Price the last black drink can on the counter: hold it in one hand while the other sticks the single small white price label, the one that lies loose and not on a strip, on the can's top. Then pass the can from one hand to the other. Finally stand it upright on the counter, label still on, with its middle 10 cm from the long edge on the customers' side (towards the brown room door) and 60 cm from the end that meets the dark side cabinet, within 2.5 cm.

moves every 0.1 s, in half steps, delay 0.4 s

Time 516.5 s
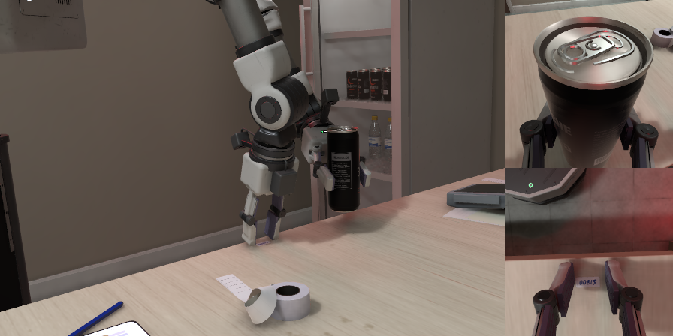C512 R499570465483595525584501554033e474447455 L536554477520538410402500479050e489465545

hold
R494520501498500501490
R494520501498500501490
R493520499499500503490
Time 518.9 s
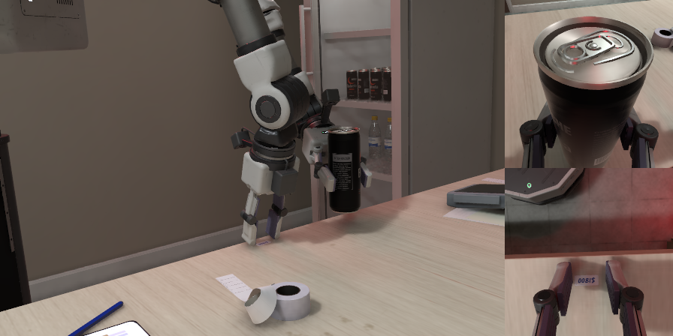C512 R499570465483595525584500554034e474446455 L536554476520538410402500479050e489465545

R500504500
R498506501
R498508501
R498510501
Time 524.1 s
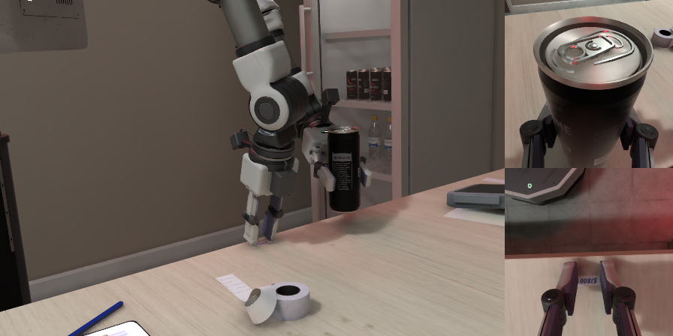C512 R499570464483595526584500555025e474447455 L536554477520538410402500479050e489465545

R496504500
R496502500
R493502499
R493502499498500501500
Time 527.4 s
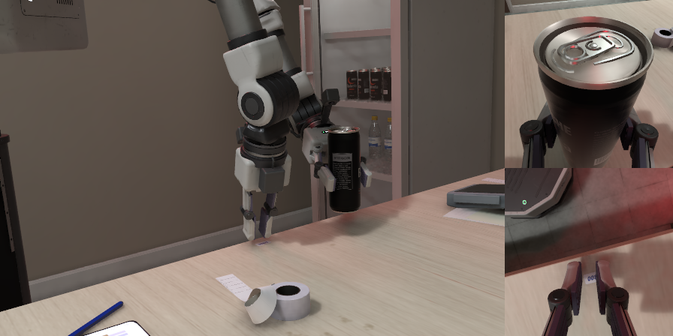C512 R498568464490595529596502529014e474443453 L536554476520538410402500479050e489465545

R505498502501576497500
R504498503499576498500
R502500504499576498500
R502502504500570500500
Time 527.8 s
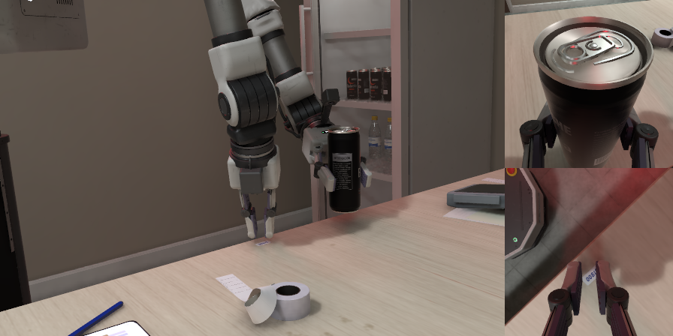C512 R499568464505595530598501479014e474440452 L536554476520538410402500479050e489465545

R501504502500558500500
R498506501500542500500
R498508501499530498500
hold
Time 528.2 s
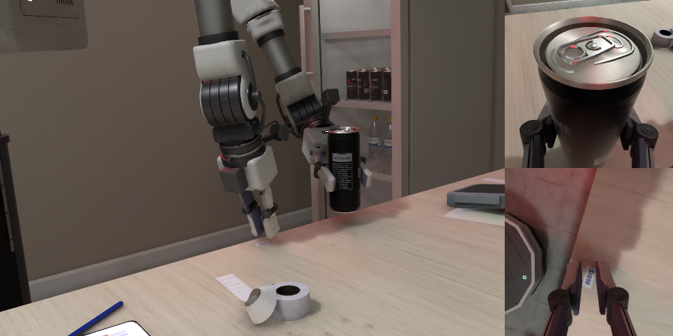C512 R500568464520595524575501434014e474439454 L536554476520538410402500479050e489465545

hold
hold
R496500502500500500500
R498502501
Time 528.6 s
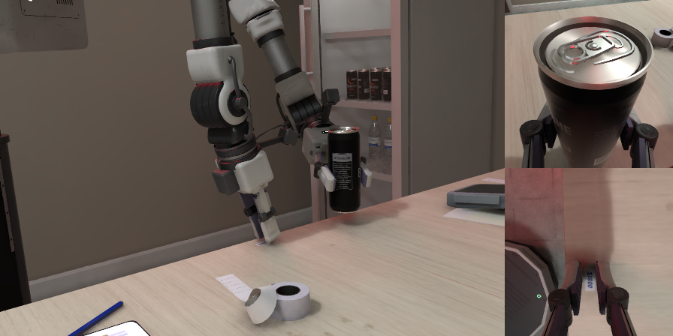C512 R501569464526595518555501416014e474440457 L536554476520538410402500479050e489465545

R498506501
R498508501
hold
hold
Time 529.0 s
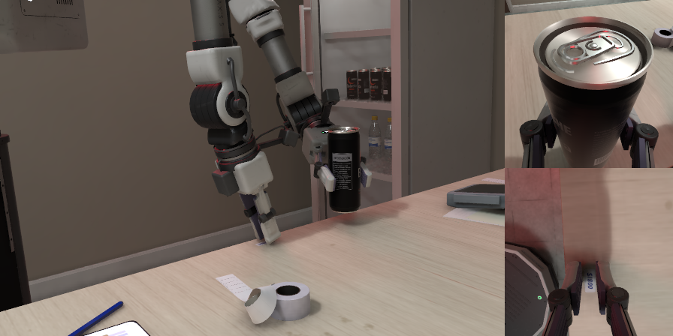C512 R501570464526595517554500416014e474440458 L536554476520538410402500479050e489465545

hold
R496506502500500500496
hold
hold
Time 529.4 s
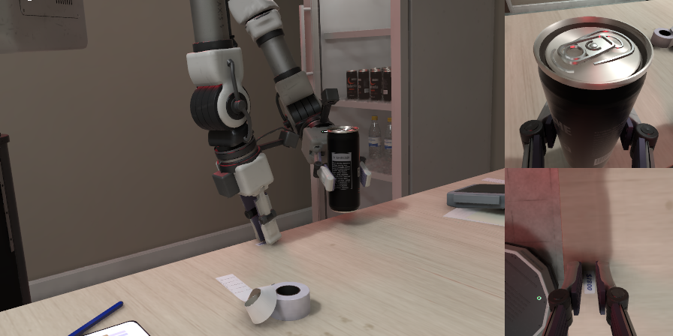C512 R501570464526595517554500416014e474441458 L536554477520538410402500479050e489465545

hold
hold
hold
R495506503500500500496
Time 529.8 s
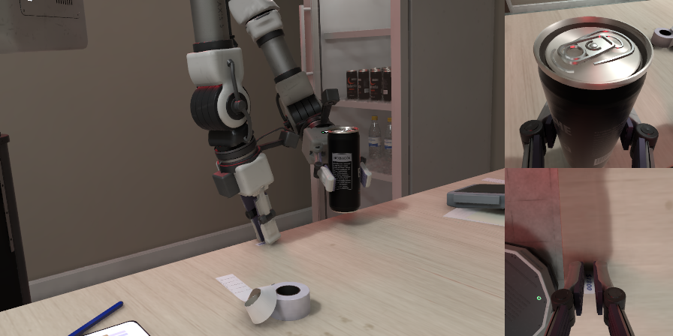C512 R501570464526595517554500416010e474441458 L536554477520538410402500479050e489465545

hold
hold
R496504502
hold
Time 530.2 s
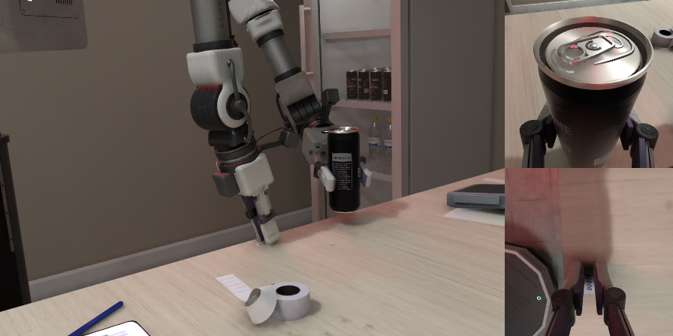C512 R501570464526595517554500416009e474441458 L536554477520538410402500479050e489465545

hold
R496510502
R496516502
R496522502
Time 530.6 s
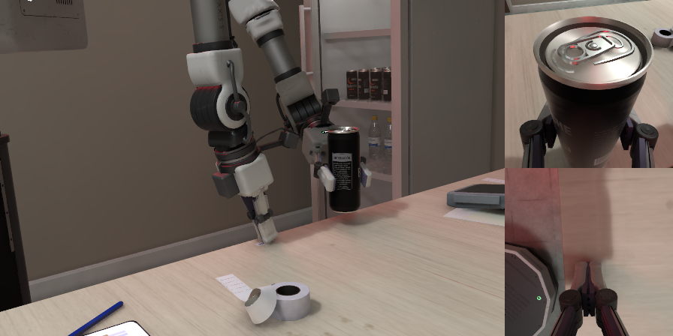C512 R501570464526595517554500416000e474441458 L536554477520538410402500479050e489465545

R496524502
R496526500
R492526497
R487526495
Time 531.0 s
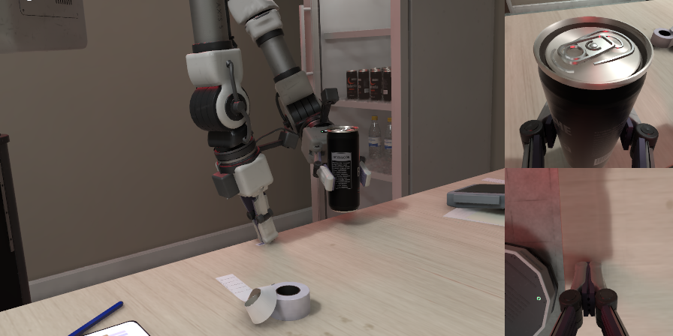C512 R501570464526595517554500416000e474441458 L536554477520538410402500479050e489465545

R484526494
R483526493
R480526492
hold
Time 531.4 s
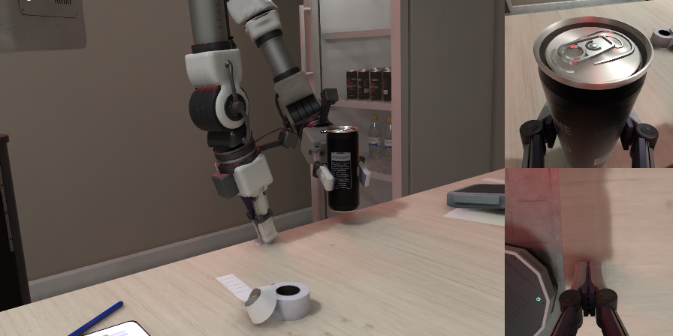C512 R501570464527595517554500416000e474442457 L536554477520538410402500479050e489466545

R480526490
hold
hold
hold
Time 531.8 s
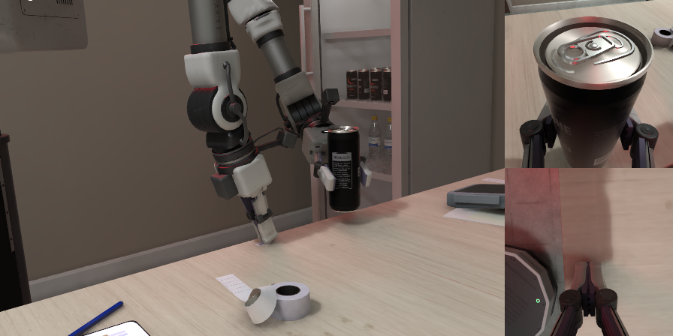C512 R501570464528594518554500416000e474441456 L536554477520538410402500479050e489465545

hold
R477526489
R474526488
R473526486
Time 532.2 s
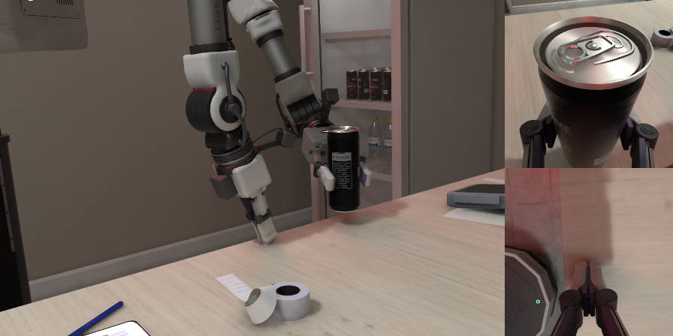C512 R501570464529594518554500416000e474442456 L536554477520538410402500479050e489465545

hold
R478526491
hold
hold
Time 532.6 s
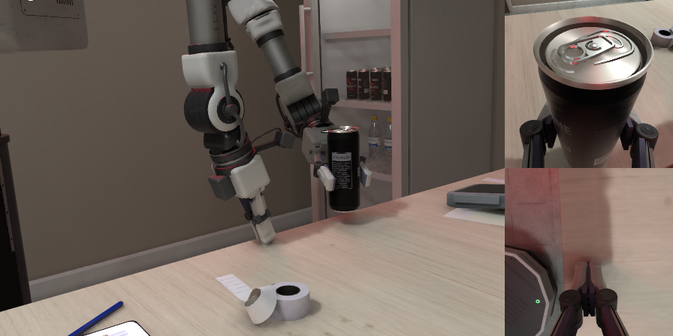C512 R500570463529594518554500416000e474441455 L536554477520538410402500479050e489465545

hold
R485526496
R490524498
R494518501
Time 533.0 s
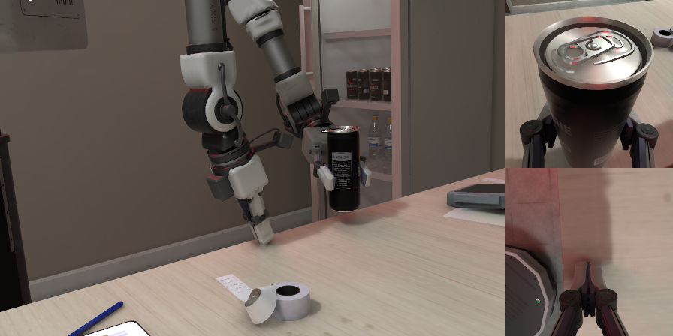C512 R500570463529594518554500416000e474441455 L536554477520538410402500479050e489465545

R496514500
R496508502 L499500498
R496502502
R496496502
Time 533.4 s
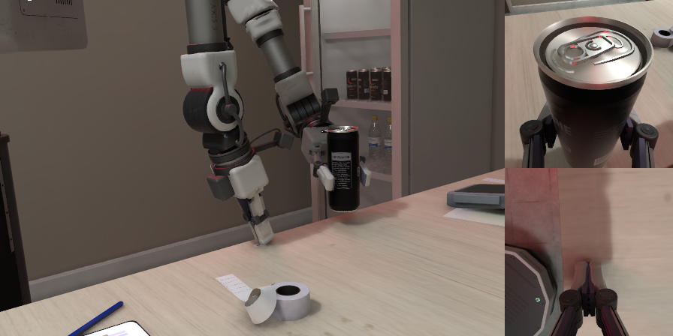C512 R500570463528594518554500416000e474441455 L536554477520538410402500479050e489465545

R497492504
hold
R496494502500500500507
R496498502 L496496502
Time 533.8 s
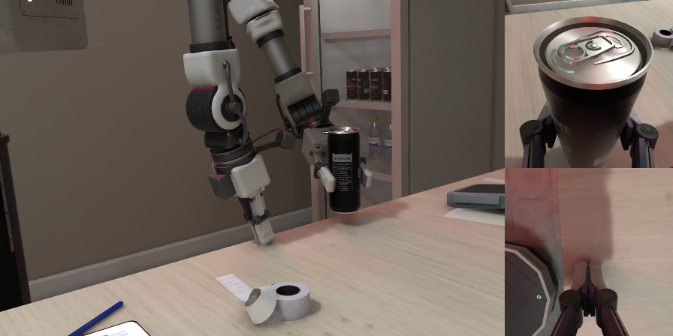C512 R500570463526595517554500416000e474441456 L536554476520538410402500479050e489465545

hold
hold
L496496502
R496498502500498500500
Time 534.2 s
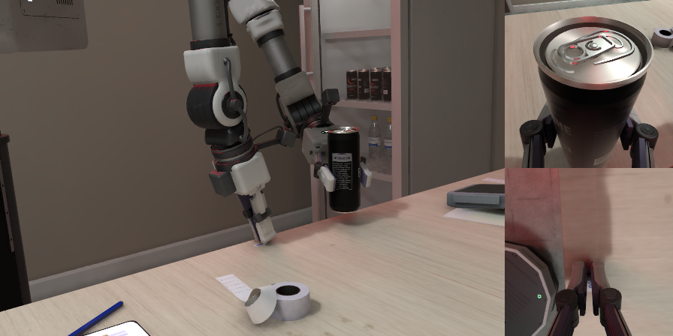C512 R500569463526595517554500416005e474440457 L536554476520538410402500479050e489465545

hold
hold
hold
hold
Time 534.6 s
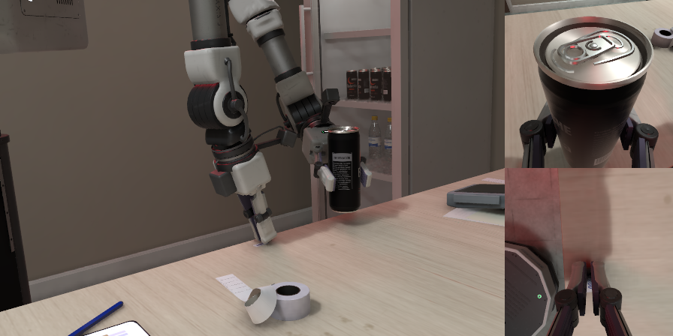C512 R500570463526595517554501416004e474440457 L536554476520538410402500479050e489465545

hold
R496500500
hold
hold
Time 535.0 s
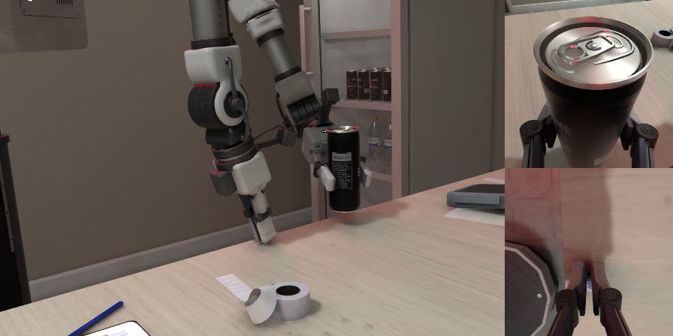C512 R500569463525595518555501417005e474440457 L536554476520538410402500479050e489465544

hold
R501498506499500498526
R504496509
hold
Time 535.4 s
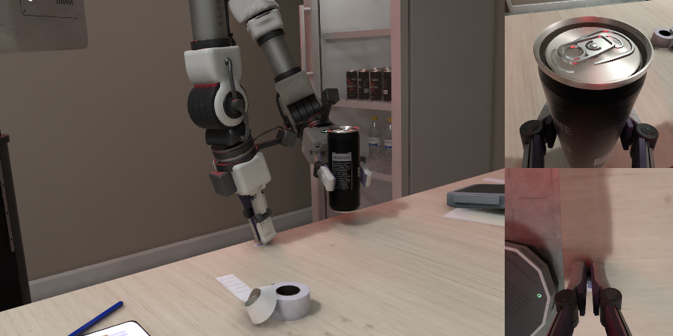C512 R500570463525595518555501417005e474440456 L536554476520538410402500479050e489465545

hold
hold
R496500502
hold
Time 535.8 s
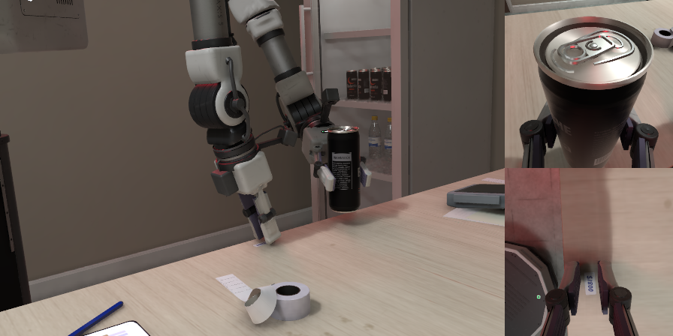C512 R501569464526595517555500417029e474440457 L536554476520538410402500479050e489465545

hold
R496498502
hold
hold
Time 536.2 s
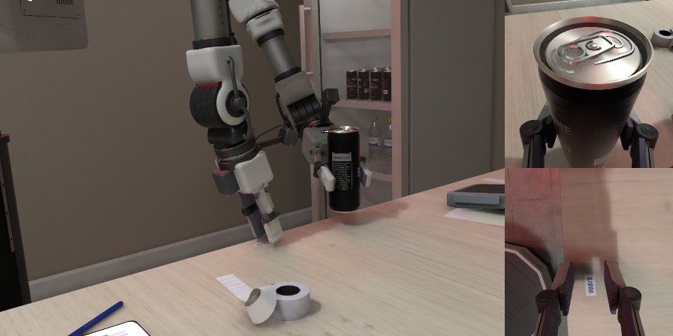C512 R501569464526595517555500417031e474440458 L536554476520538410402500479050e489465545

R492500497500494500470
R488502493499490503500
hold
R493502499500496500500
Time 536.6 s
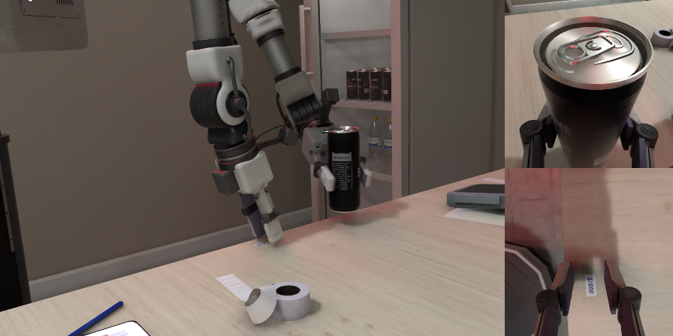C512 R501569464526595517555500417031e474440458 L536554476520538410402500479050e489465545

R495506503
R495512503
R495516503
R496522502500498500500
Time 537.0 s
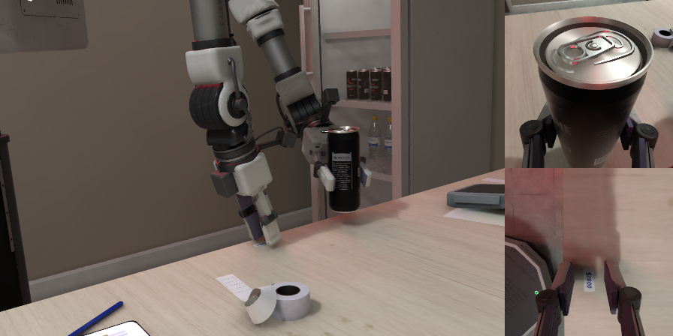C512 R500570463524595518559501419031e474440456 L536554476520538410402500479050e489465545

R494522505500486500500
R492522511501470502500
R488522512501460502500
R488522512501458502500
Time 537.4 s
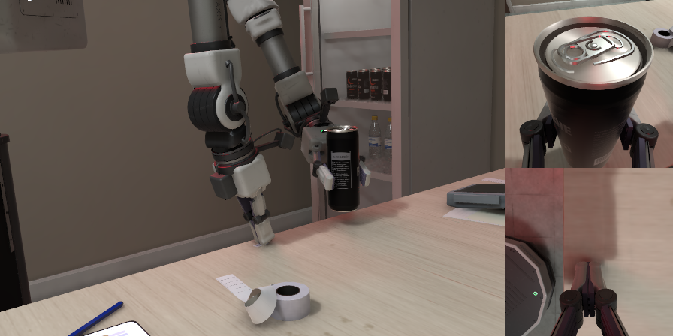C512 R500570463525595518559500419000e474441456 L536553477520538410402500479050e489465545

R486522513500458500500
R486522513501458502500
R486522513503458501500
R486522513503458501500
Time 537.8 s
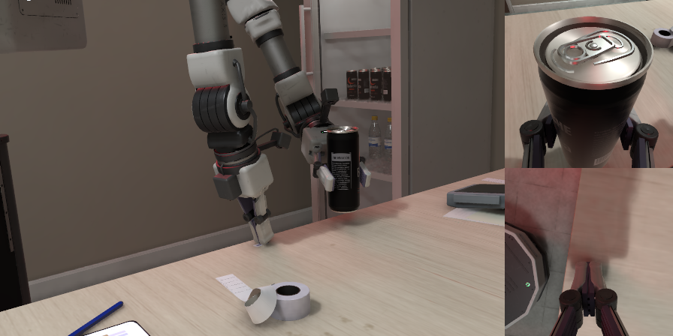C512 R499570463521595522573500432000e474441455 L536554476520538410402500479050e489465545

R486522513503458501500
R485522514502458504500
R485522514504458503500
R485522514503456501500
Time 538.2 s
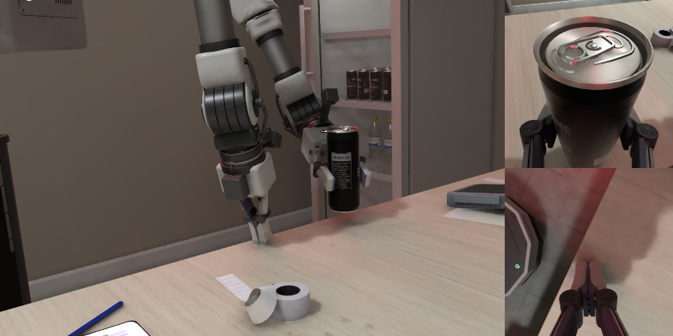C512 R499570464514595526589499454000e474442453 L536554476520538410402500479050e489465545

R485522514503458501500
R485522514504458503500
R485522514504458503500
R485522514504458503500
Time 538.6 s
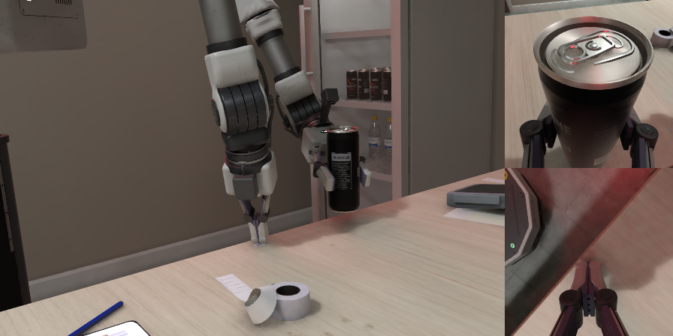C512 R498570465506596529598500480000e474442453 L536554476520538410402500479050e489465545

R485522514504458503500
R485522514504456503500
R485522514504456503500
R485522514504458503500
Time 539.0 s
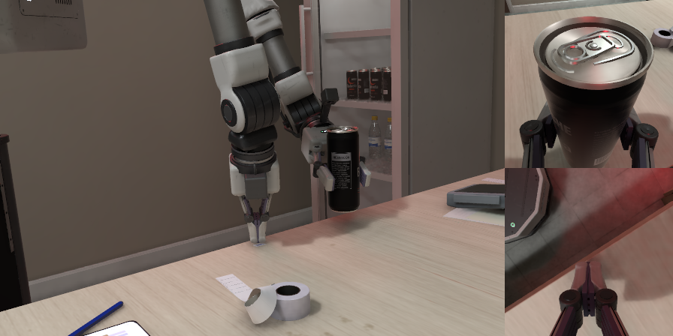C512 R497571465498596529600500507000e474443453 L536554476520538410402500479050e489465545

R485522514504458503500
R485522514504460503500
R485522514504472503500
hold
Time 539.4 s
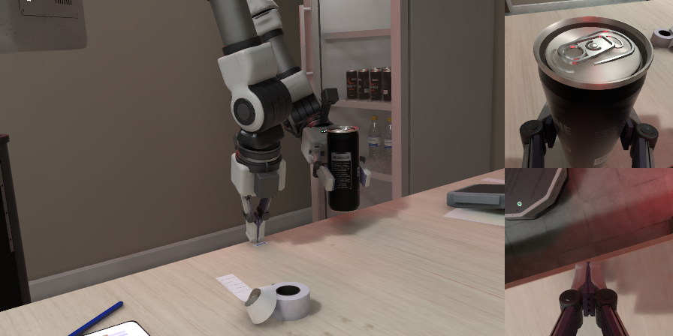C512 R496571466490596528594500534000e474445455 L536554476520538410402500479050e489465545

hold
R490518507
R495512503
R496502502
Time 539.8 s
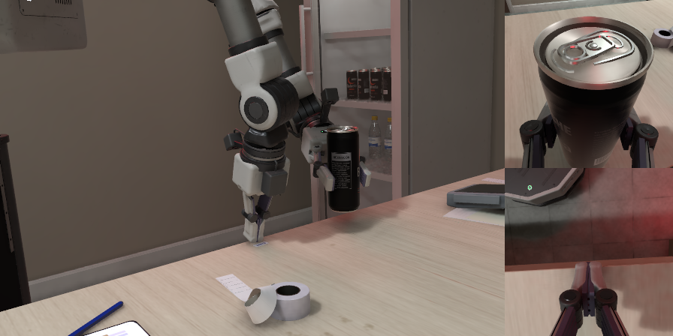C512 R496571466484596525585500553000e474446456 L536554476520538410402500479050e489465545

R496494502
R496492502
L496496502
hold
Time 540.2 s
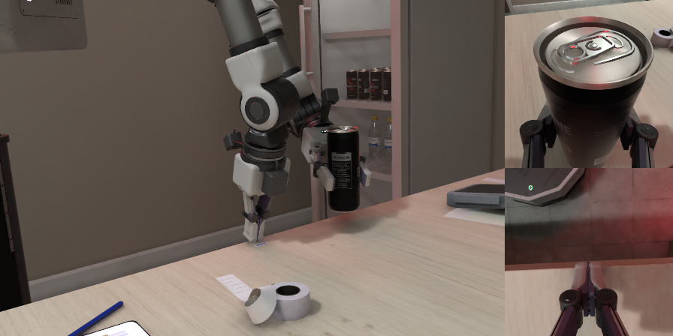C512 R496570466483595525584501554000e474446456 L536554477520538410402500479050e489465545

R496498502
hold
R498498501
L496496502
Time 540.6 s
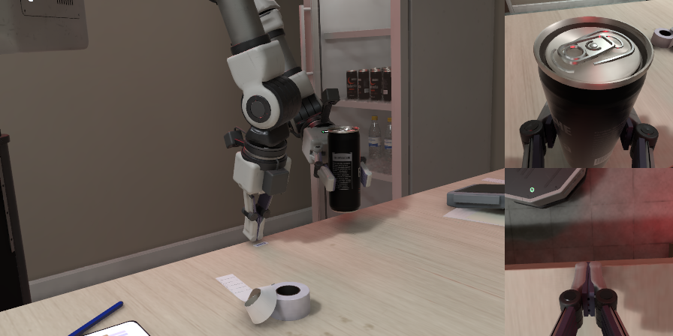C512 R496570466483595526584501554000e474445456 L536554476520538410402500479050e489465545

R498500501 L496496502
R498500501
hold
hold
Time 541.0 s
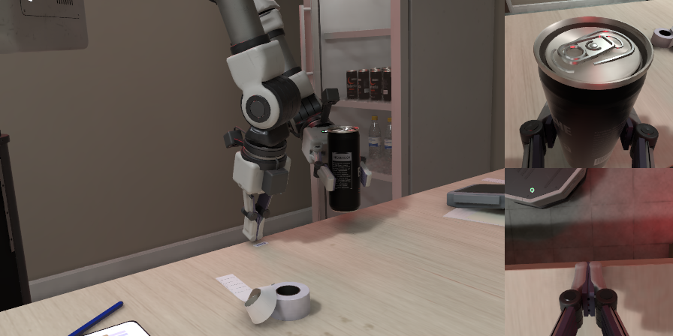C512 R496570466483595526584501554000e474445456 L536554477520538410402500479050e489465545

hold
hold
hold
R499498503
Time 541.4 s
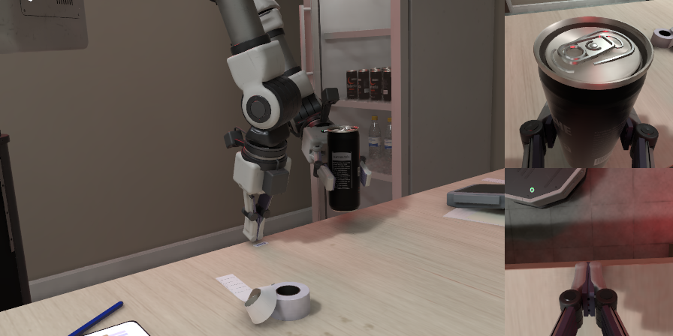C512 R496570466483595526584501554000e474445456 L536554477520538410402500479050e490464545

hold
hold
hold
R497498499496498497530
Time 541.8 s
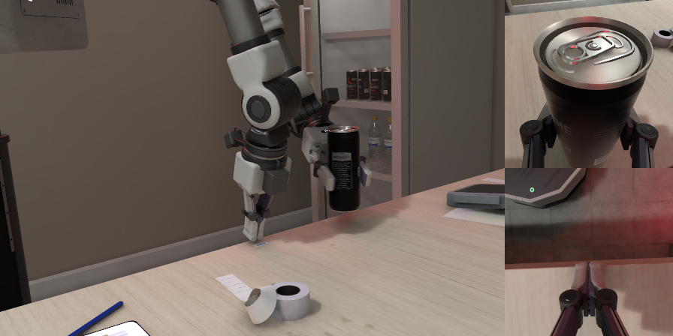C512 R496570466483595526584501554000e474445456 L536554477520538410402500479050e490464545

R497498499493498495500
R499498498489496492500
R499498498489496492500
R499498498489496490500
